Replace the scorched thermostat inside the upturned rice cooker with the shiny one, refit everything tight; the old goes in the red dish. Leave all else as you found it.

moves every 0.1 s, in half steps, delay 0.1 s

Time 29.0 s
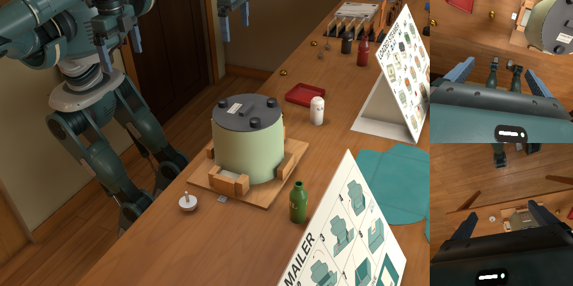C537 R432614495500600500548500587110e381570441 L506617537500600499451499413110e496576611

hold
B504499500
B516498499
B531496498
B545494498
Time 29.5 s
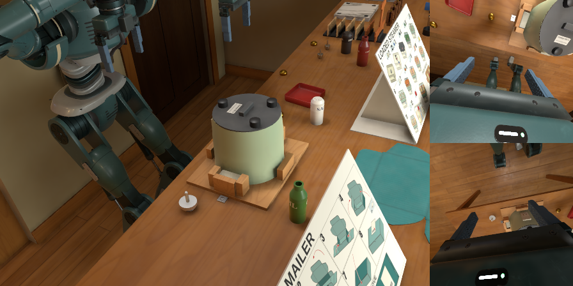C537 R437613491500600500549500587110e386570437 L511617534501600499451499413110e502576607

B554492498
B558492497
B557492497
B552493497
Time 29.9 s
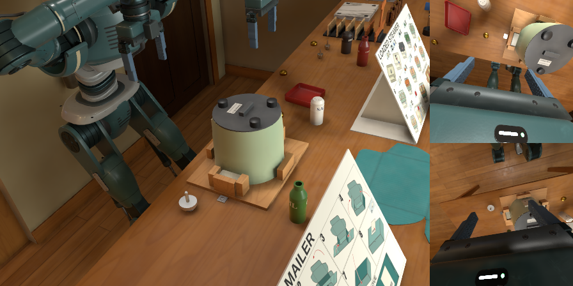C537 R456614476500600500549500587110e404570423 L530617518500600499450499413110e521576592

B541494498
B528496499
B512498500
hold
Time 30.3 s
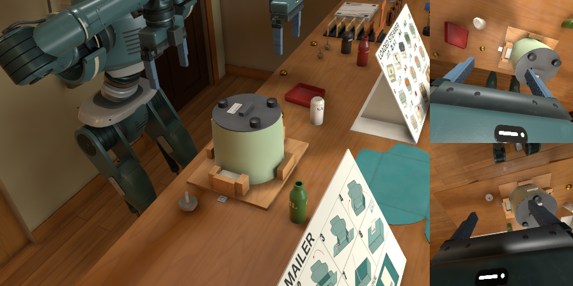C537 R466614467499600500550500587110e414570415 L541618509500600499450499413110e532576583

hold
hold
hold
hold
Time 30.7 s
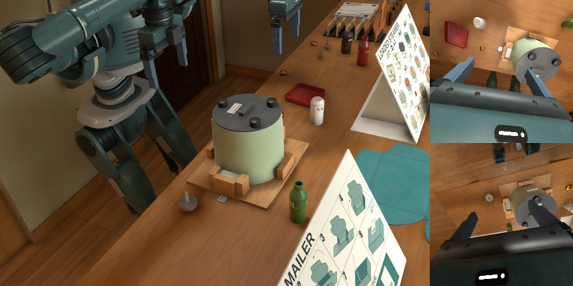C537 R465614468500600500550500587110e413570415 L540617510500600499450499413110e531576584

hold
R512506508500546500460 L502504526500500500460
R526514517500594500460 L505510554500500500460
R532518523500614500460e525472519 L509520587500500500460
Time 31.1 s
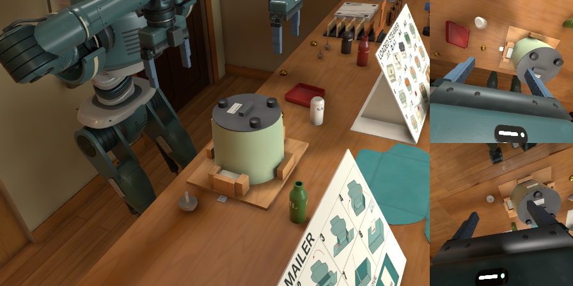C537 R468615470499600500575500566096e416569416 L540618515500600499450499413099e531577589

R530520523500614500460e525470521 L510530604502500501460
R529522520500616500460e525472521 L509540613502500501460
R529524520500618500460e527474521 L508542608502500501460
R529526520500618500500e526474523 L507538587502500501460
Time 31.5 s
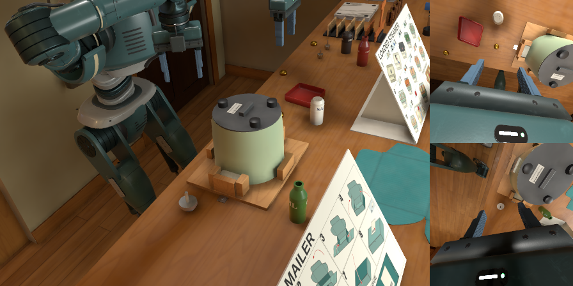C537 R473619474499600500600501500064e420564419 L542625535501600500450500413068e530581605

R529524520501616498500e525474525 L503530560499500502467
R529524520501616498500e527474526 L501522534
R527524520500616500500e528474528 L503516518502500501500
R527526520500618500500e527474532 L502510507
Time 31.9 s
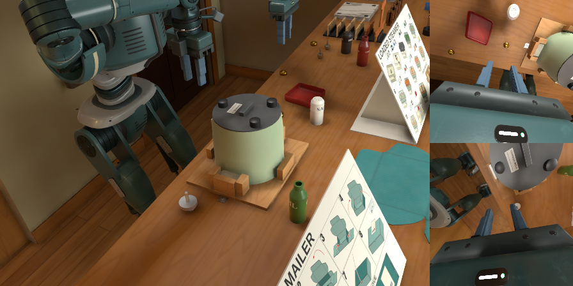C537 R480625478500600500558500418038e427557426 L543631546500600500450500413030e526586619

R527526520500616500500e527474534
R529526520500616500500e528474537
R529526520500616500500e527474539
R527526520500614500500e527474540
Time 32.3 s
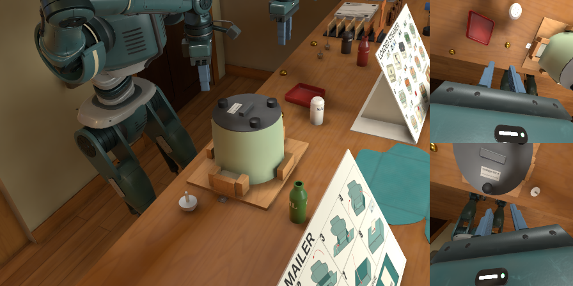C537 R486631483499600500477500403038e434552434 L543631547500600500450500413030e526587619

R526526517500614500500e525474544
R526526517500616500500e527474547
R525528519500616500500e527476551
R524528516500610500500
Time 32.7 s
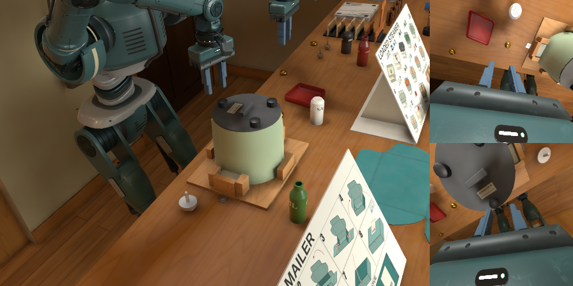C537 R492636486499600500412499452038e440546444 L543631547500600500450500413030e526587619

R520528515500602500500
R515524511501586498500
R508520507501566498500
R503514503500538500500
